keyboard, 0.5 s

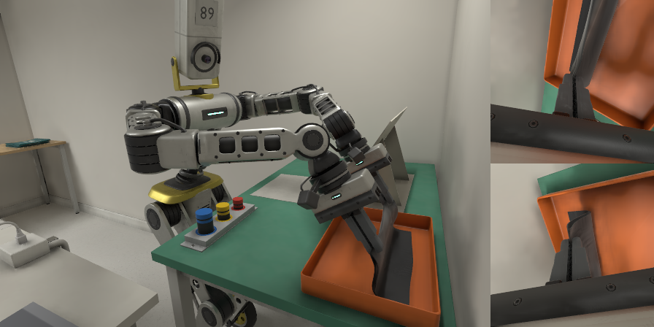R 202 273 426, 46 84 -28, -72 54 44, 3. L 316 271 613, 46 84 -28, -72 54 44, 2. Base. Camera 366, -2 25 97, 100 7 0

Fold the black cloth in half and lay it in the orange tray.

R> a42 f51 w25 i7 j11 z3 L> a43 f51 w26 i7 j12
